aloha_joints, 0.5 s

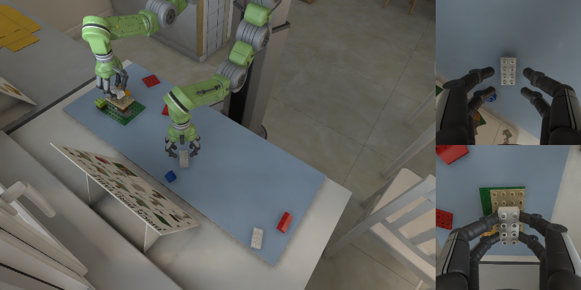R joints -23 31 37 43 124 142 125, 593 18 145, 0 0 -100, 92 38 0, 24, tips 18 -19 146, 18 21 146, -18 21 146, -18 -20 146. L joints 22 5 35 76 113 156 64, 491 360 78, 0 0 -100, -89 45 0, 44, tips 18 30 146, 18 -30 146, -18 -30 147, -18 30 147. Torso joints 657. Base. Camera 743 884 919, -36 -46 -81, -83 55 6
[0.377, 0.079, 0.619, 1.328, 1.970, 2.726, 1.121, 0.35, 0.018, 0.030, 0.146, 0.018, -0.030, 0.146, -0.018, -0.030, 0.147, -0.018, 0.030, 0.147, -0.401, 0.535, 0.640, 0.747, 2.167, 2.479, 2.177, 0.19, 0.018, -0.019, 0.146, 0.018, 0.021, 0.146, -0.018, 0.021, 0.146, -0.018, -0.020, 0.146, 0.657, 0.000, 0.000, 0.000]

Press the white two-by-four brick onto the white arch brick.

[0.377, 0.078, 0.619, 1.329, 1.969, 2.726, 1.120, 0.35, 0.018, 0.030, 0.146, 0.018, -0.030, 0.146, -0.018, -0.030, 0.147, -0.018, 0.030, 0.147, -0.405, 0.535, 0.582, 0.775, 2.226, 2.427, 2.218, 0.08, 0.018, 0.010, 0.130, 0.018, -0.021, 0.119, -0.018, -0.022, 0.120, -0.018, 0.021, 0.122, 0.657, 0.000, 0.000, 0.000]
